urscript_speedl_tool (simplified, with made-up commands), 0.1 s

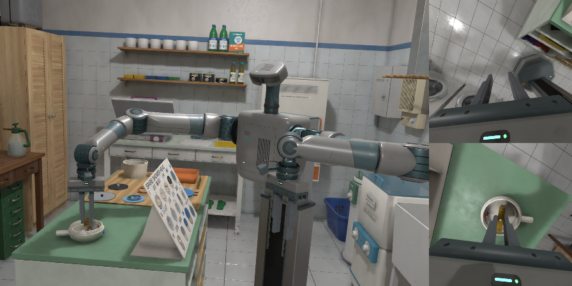R -462 571 1329, 0 100 0, -97 0 -24, 17. L 223 440 1008, 0 100 0, -52 0 85, 44. Base. Camera 640, 1 18 98, 100 -5 0

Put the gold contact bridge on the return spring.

right: speedl(in_tool([0.001, 0.006, 0.044, 0.00, 0.00, 0.00]), a=5)
right: rq_move(254)
left: speedl(in_tool([0.000, 0.000, 0.000, 0.00, 0.00, 0.00]), a=5)
left: rq_move(167)
set_base([0.000, 0.000, 0.00])
